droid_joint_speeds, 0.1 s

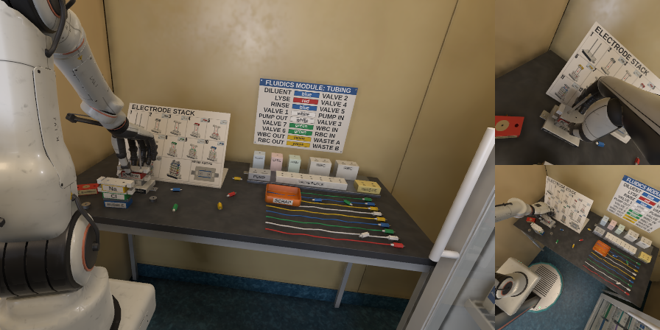R joints -18 3 124 -49 22 52, 603 148 89, 7 0 -100, 100 -3 7, 35, tips 21 44 178, 31 100 181, 5 100 182, -18 115 173, -39 118 155. Torso joints 463. Base. Camera -233 -302 500, 92 4 -39, 8 -99 9

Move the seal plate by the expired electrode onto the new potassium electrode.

[0.01, 0.02, -0.02, 0.06, 0.01, -0.07, 0.85, 0.000, 0.000, 0.000, 0.000, 0.000, 0.000, 0.000, 0.000, 0.000, 0.000, 0.000, 0.000, 0.000, 0.000, 0.000, 0.000, 0.000, 0.000, 0.00]
